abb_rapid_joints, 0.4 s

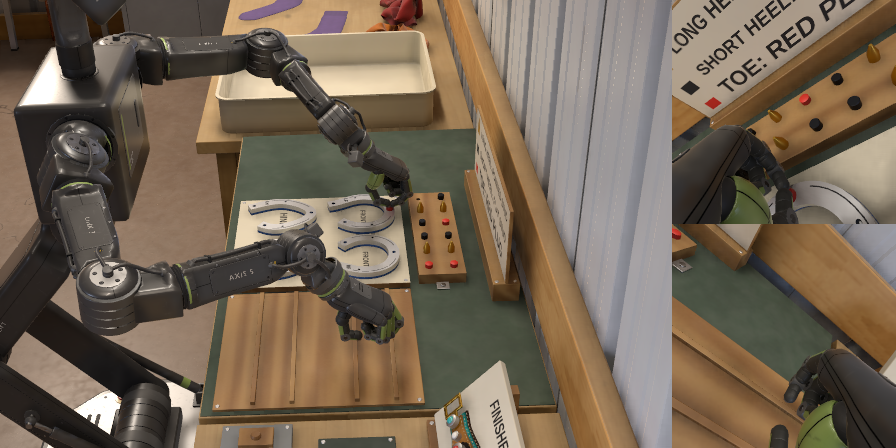R joints 60 71 -65 99 61 -56 33, 528 -392 48, 1 -1 -100, 100 0 1, 13, tips 18 27 106, 18 67 108, 6 44 74, -10 40 66, -21 39 59. L joints 84 23 -98 85 49 -69 81, 593 74 21, -1 -1 -100, -99 -13 1, 0, tips 17 -39 106, 19 -52 108, 7 -44 74, -10 -40 66, -22 -39 60. Torso joints 381. Base. Camera 483 -1626 1076, 0 84 -54, 100 -2 -4
T_ROB_R: MoveAbsJ [60.5,71.2,-65.0,99.2,60.7,-55.6,32.5], vmax, fine, tool0;
T_ROB_R: g_MoveTo 13.1;
T_ROB_R: Set_thumb [17.7,27.1,106.3];
T_ROB_R: Set_index [17.7,66.7,108.2];
T_ROB_R: Set_middle [6.5,43.7,73.8];
T_ROB_R: Set_ring [-10.1,40.1,66.0];
T_ROB_R: Set_little [-21.2,39.2,59.4];
T_ROB_L: MoveAbsJ [84.2,23.0,-98.0,84.9,48.9,-69.3,80.5], vmax, fine, tool0;
T_ROB_L: g_MoveTo 0.0;
T_ROB_L: Set_thumb [17.3,-39.4,106.4];
T_ROB_L: Set_index [19.1,-51.7,107.8];
T_ROB_L: Set_middle [6.6,-43.5,74.2];
T_ROB_L: Set_ring [-9.8,-40.4,66.4];
T_ROB_L: Set_little [-21.6,-38.7,60.0];
Set_torso [380.9];
Set_base [0.0,0.0,0.0];

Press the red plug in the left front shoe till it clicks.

T_ROB_R: MoveAbsJ [60.6,70.8,-65.0,98.6,60.8,-55.7,32.3], vmax, fine, tool0;
T_ROB_R: g_MoveTo 12.5;
T_ROB_R: Set_thumb [17.6,27.2,106.2];
T_ROB_R: Set_index [17.8,66.1,108.2];
T_ROB_R: Set_middle [6.5,43.4,73.6];
T_ROB_R: Set_little [-20.9,38.9,59.5];
T_ROB_L: MoveAbsJ [82.1,22.4,-98.5,83.1,47.3,-67.6,80.6], vmax, fine, tool0;
T_ROB_L: Set_thumb [21.3,-61.7,90.0];
T_ROB_L: Set_index [24.3,-30.4,90.6];
T_ROB_L: Set_middle [6.6,-43.5,71.7];
T_ROB_L: Set_ring [-9.8,-40.4,63.9];
T_ROB_L: Set_little [-20.6,-39.2,57.5];
Set_base [-0.1,-0.1,0.0];
